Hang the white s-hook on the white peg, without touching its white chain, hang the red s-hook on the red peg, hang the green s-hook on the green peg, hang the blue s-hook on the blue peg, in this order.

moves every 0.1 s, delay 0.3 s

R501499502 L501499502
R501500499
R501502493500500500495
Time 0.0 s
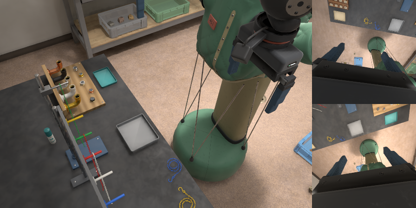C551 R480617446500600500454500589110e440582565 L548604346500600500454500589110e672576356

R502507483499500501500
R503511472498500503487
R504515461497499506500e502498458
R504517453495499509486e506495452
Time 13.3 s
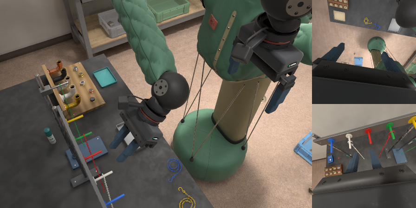C551 R473654339439570463449500586034e469588476 L548604347500600500454500589110e671575356

R482497523
R486498513
R489498506
R495498503
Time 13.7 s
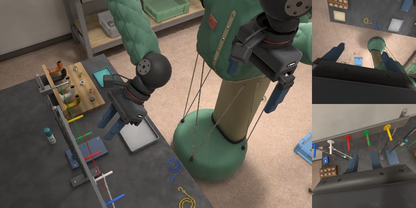C551 R464653352439570463449501586034e460585490 L548604347500600500454500589110e671576356

R498498502
hold
hold
R498500500
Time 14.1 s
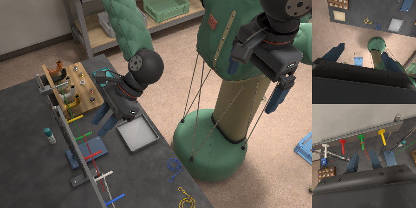C551 R459652355439570464449500586034e457585494 L548604346500600500454500589110e671576356

R494501498
R489503495
R486503493
R485502493501500500500
R486500493
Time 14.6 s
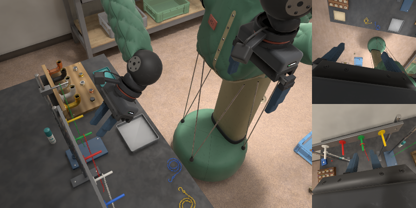C551 R458653354439570464449500586034e457586494 L548604347500600500454500589110e671576356

R489499495500500500500
R493499497
R496499500
hold
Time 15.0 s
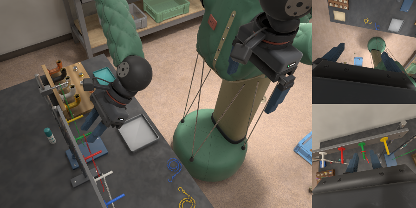C551 R452654350439571464449499586034e456589492 L548604346500600500454500589110e671576356

R500498502
R501498502500500500481
hold
hold
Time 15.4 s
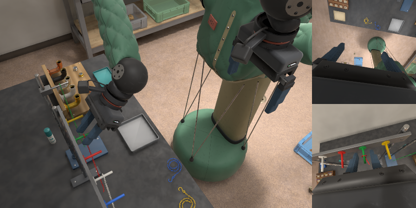C551 R450655349439571464449500586034e456590491 L548604346500600500454500589110e671576356

hold
R500498502500500500495
hold
R500498502499500500495
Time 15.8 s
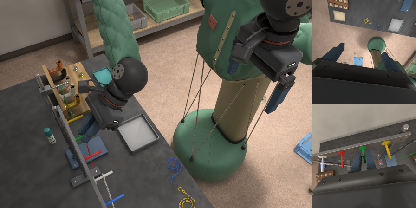C551 R450655349439571464449500586016e456590491 L548604346500600500454500589110e671576356

hold
R501499502500500500500
hold
hold
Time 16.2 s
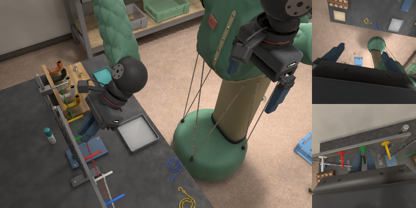C551 R450654349439571464449500586015e456589491 L548604346500600500454500589110e671576356

hold
hold
R501497501
R502496502
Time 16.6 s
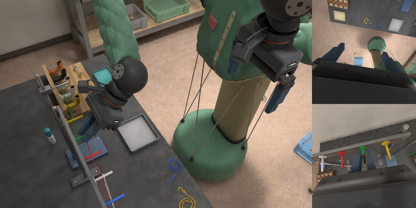C551 R450655349439571464449500586015e456590491 L548604346500600500454500589110e671576356

R506496504
R510498507
R514498510
R516498511
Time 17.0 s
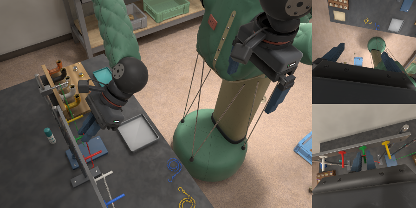C551 R450654349439571464449500586015e456589491 L548604346500600500454500589110e671576356

R517498510e505499494
R517499507e506499492
R517498501
R517499496
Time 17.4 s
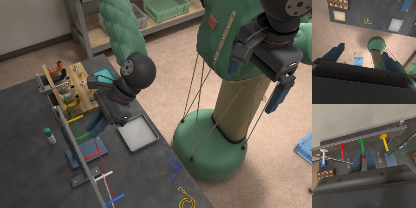C551 R456654352439571464449500586015e456587493 L548604347500600500454500589110e671576356

R515499491
R512499488
R510498486
R509498486
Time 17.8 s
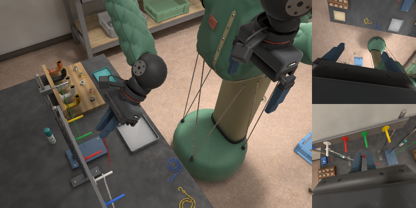C551 R462654352439571464449500586015e459585491 L548604346500600500454500589110e671576356

R509498486
R507498486
R502498488
R499498490
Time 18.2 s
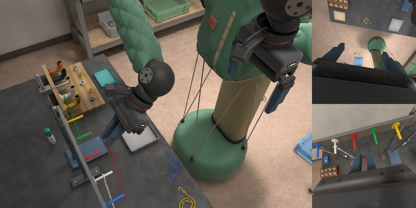C551 R467654345439571464449500586015e462586485 L548604346500600500454500589110e671576356

R498499496
R499498500
hold
hold
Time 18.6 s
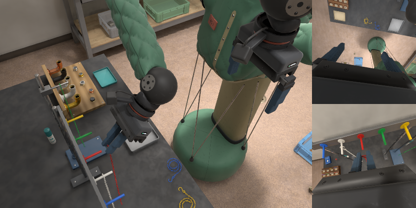C551 R467654340439571464449500586015e465588480 L548604346500600500454500589110e671576356

hold
hold
hold
hold
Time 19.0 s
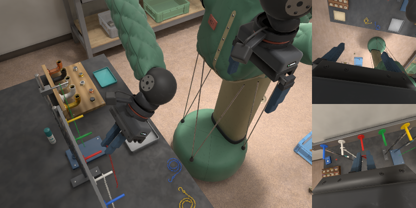C551 R467654340439571464449500586015e465588480 L548604347500600500454500589110e671576356

hold
hold
hold
hold
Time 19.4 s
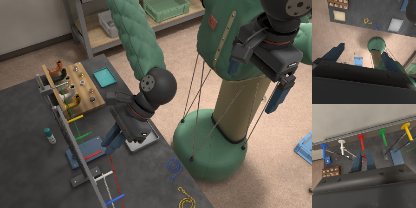C551 R467654340439571464449500586015e465588480 L548604346500600500454500589110e671576356

hold
hold
hold
hold
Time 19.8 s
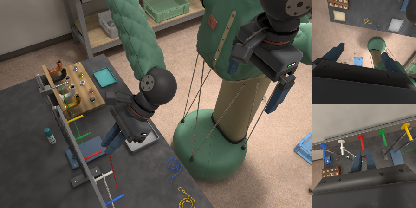C551 R467654340439571464449500586015e465588480 L548604346500600500454500589110e671576356

hold
hold
R497499500
R493499498
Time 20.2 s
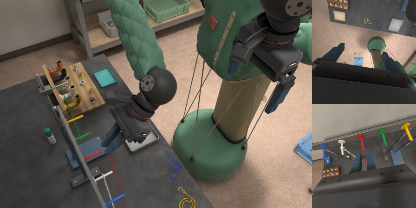C551 R467654340439571464449500586015e465588480 L548604346500600500454500589110e671576356

R489499496
R488498495
R488498494
R489498494
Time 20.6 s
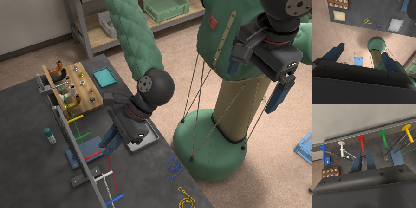C551 R465654339439571464449500586015e465589480 L548604346500600500454500589110e671576356

R490498495
R492498497
R495499499
R498500500500499500519
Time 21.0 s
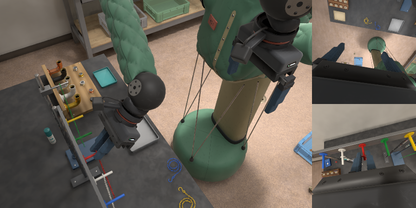C551 R460654336439571464449500586015e465591478 L548604346500600500454500589110e671576356

hold
hold
hold
hold
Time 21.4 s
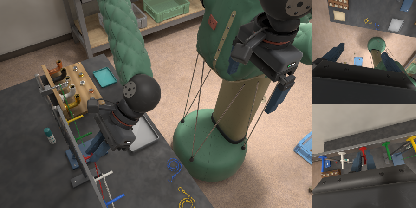C551 R458654335439571464449500586015e464592478 L548604346500600500454500589110e671576356

hold
hold
hold
hold
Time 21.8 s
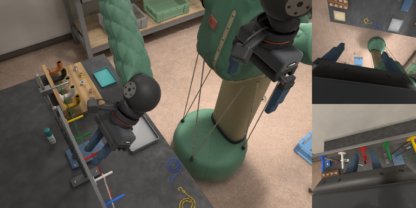C551 R458655334440571464448500586034e464592478 L548604346500600500454500589110e671576356

hold
hold
R501498503
R505498505
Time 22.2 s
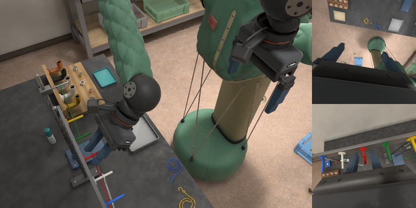C551 R458655335440571464448500586034e464592478 L548604346500600500454500589110e671576356

R511498508
R520498513
R524498519
R521498531
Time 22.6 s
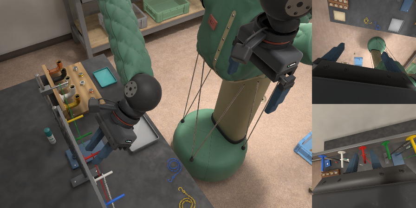C551 R458655335440571464448500586034e464592478 L548604346500600500454500589110e671576356

R511498544499501500500
R497497553
R486497555
R479498554
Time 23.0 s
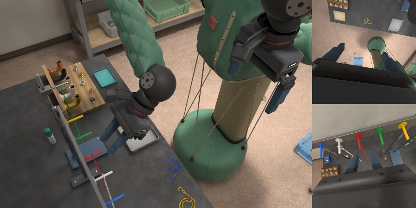C551 R467654345439571464448500586034e464588482 L548604346500600500454500589110e671576356

R476498552e481496539
R474497552
R474496552
R472497552
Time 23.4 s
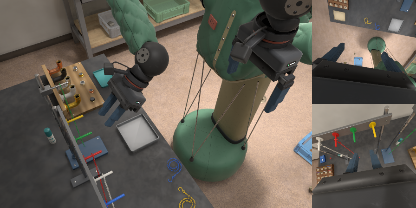C551 R462654366439570463449501586034e455583500 L548604347500600500454500589110e671576356

R471498549
R470498546
R471497540e489504534
R473497531
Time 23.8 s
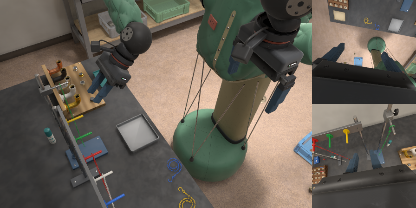C551 R450653386439570463449501586034e447580521 L548604347500600500454500589110e671576356

R477497521
R482499510
R487498504
R494499501
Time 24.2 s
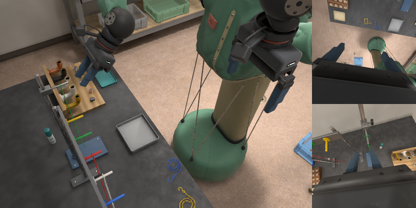C551 R439653401439571463449500586034e442581539 L548604347500600500454500589110e671576356

hold
hold
hold
R500498502
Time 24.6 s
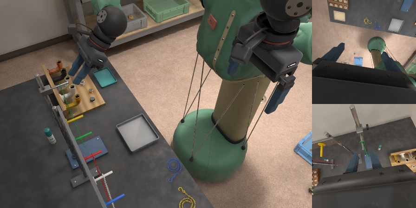C551 R434652402439571464449500586034e440583543 L548604346500600500454500589110e671576356

hold
hold
hold
R501499502
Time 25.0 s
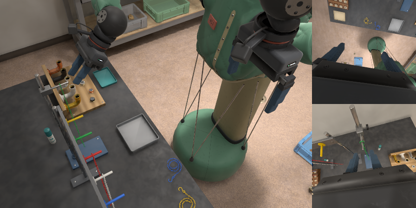C551 R434652402439571464449500586034e440582543 L548604347500600500454500589110e671576356

hold
hold
hold
hold
